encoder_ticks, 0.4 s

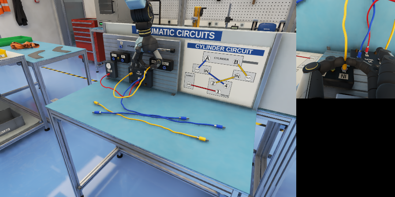R joints 30 56 18 86 -31 35 -82, 820 -263 958, 13 -9 -99, 8 99 -8, 1, tips 0 -15 157, 30 98 175, 0 9 159, -30 97 175. Torso joints 656. Base. Camera -16 -624 1268, 80 36 -48, 41 -91 -1
2389,2680,2255,3021,1696,2444,1120,1,0,-15,157,30,98,175,0,9,159,-30,97,175,656,0,0,2048

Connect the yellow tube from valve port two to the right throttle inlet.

2389,2681,2255,3020,1696,2446,1119,31,0,-29,158,30,125,157,0,26,160,-30,125,157,656,0,0,2048
